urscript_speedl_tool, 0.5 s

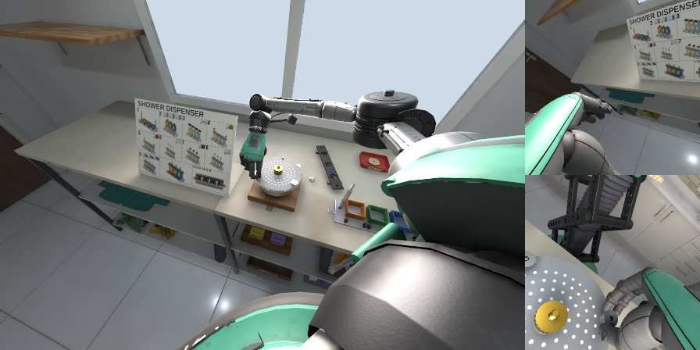R -8 442 435, 1 100 1, -25 1 -97, 14, tips 15 34 124, 24 61 125, 6 64 125, -10 40 65, -21 39 59. L -361 162 127, 0 100 0, 53 0 -85, 96, tips 15 12 123, 21 -106 124, 4 -106 125, -13 -107 122, -28 -104 102. Base. Head -32 45. Camera 553, 1 73 69, 100 -2 0

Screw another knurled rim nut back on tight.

speedl(in_tool([0.001, 0.002, 0.002, 0.00, 0.00, 0.72]), a=5) # right
rq_move(255) # right
set_thumb([0.003, 0.017, -0.007]) # right
set_index([-0.002, -0.009, -0.002]) # right
set_middle([-0.001, -0.008, -0.003]) # right
set_ring([0.000, 0.000, -0.008]) # right
set_little([0.001, 0.001, -0.007]) # right
speedl(in_tool([0.000, 0.000, 0.000, 0.00, 0.00, 0.00]), a=5) # left
rq_move(0) # left
set_thumb([0.000, 0.000, 0.000]) # left
set_index([0.000, 0.000, 0.000]) # left
set_middle([0.000, 0.000, 0.000]) # left
set_ring([0.000, 0.000, 0.000]) # left
set_little([0.000, 0.000, 0.000]) # left
set_base([0.000, 0.000, 0.000])
set_head([0.00, 0.00])
